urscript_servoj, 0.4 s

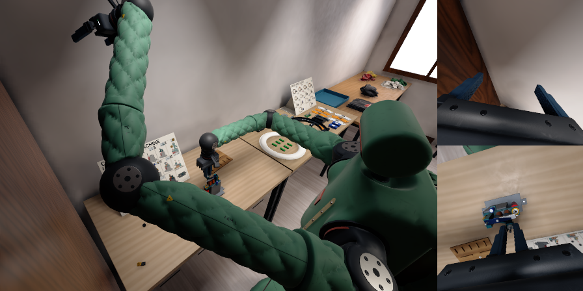R joints 75 43 -78 119 -99 97 95, 661 -116 173, -1 0 -100, 35 94 0, 16. L joints 109 18 -67 71 42 -90 37, 1007 76 788, 87 18 -47, 7 -97 -24, 110. Torso joints 747. Base. Camera 297 570 950, 33 -73 -60, -89 -46 6
servoj([1.3127, 0.7469, -1.3633, 2.0734, -1.7272, 1.6864, 1.6519]) # right
rq_move(219) # right
servoj([1.8978, 0.3188, -1.1638, 1.2348, 0.7370, -1.5664, 0.6460]) # left
rq_move(0) # left
set_torso([0.747])
set_base([0.000, 0.000, 0.0000])

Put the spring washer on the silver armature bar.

servoj([1.3275, 0.7455, -1.3512, 2.0759, -1.7071, 1.7016, 1.6559]) # right
